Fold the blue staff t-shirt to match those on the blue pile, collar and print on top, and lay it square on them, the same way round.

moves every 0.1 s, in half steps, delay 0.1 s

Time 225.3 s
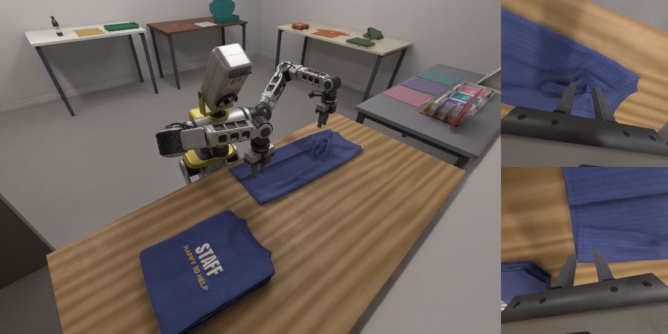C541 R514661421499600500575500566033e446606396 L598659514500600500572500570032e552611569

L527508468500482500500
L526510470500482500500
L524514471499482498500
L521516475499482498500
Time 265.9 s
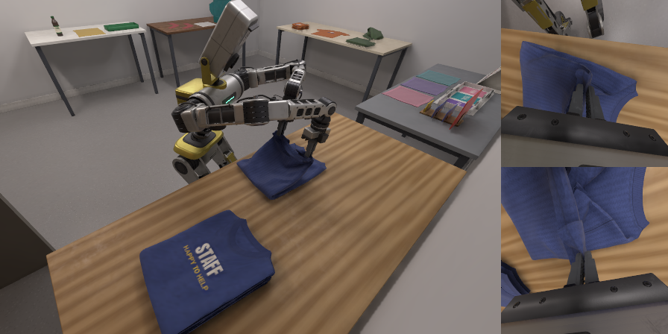C541 R568658448486598490582517555004e510595425 L542658488486598491582517555008e565607564

R526530517 L526530517
R526530517502500499500 L526528517499500498500
R526528517503500496500 L526528517501500497500
R523526516502500495500 L525528515503500496500
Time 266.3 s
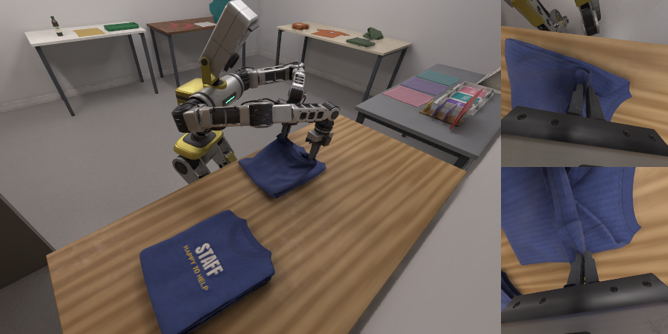C541 R574664452486599491582517555004e514602433 L547664492486599490582517555008e565610569

R522526514502500495500 L522526514504500494500
R522526514503500496500 L522524514
R520526515503500496500 L519524513503500496500
R519522513502500495500 L519524513503500496500
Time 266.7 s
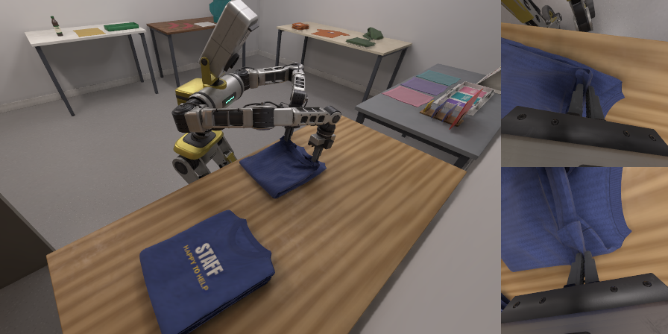C541 R579670455489599493582513555004e516607438 L552670495489599492582513555008e564613571

R516520510 L516520510502500495500
R510512506501500497500 L510512506
hold
hold
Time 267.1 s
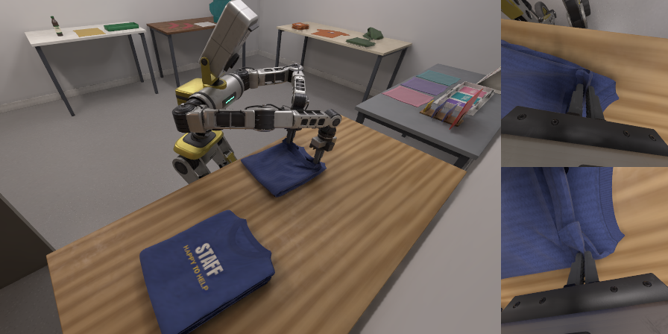C541 R582674458491599494582511556004e517611442 L556674497491599494583511555008e564614572

hold
hold
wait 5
R503508501502500499500 L504508503502500499500
R505518502504500498500 L506518504504500498500
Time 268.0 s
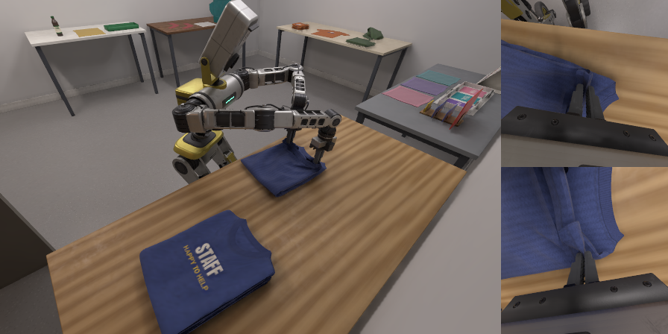C541 R582674458492599494583510555004e517611442 L555674497492599494583510555008e564614572

R508522503503500496500 L507522506503500496500
R508520503503500496509 L506518504503500496497
R506514504505500496500 L504514505505500496500
R506508504504500494513 L504510505505500496511
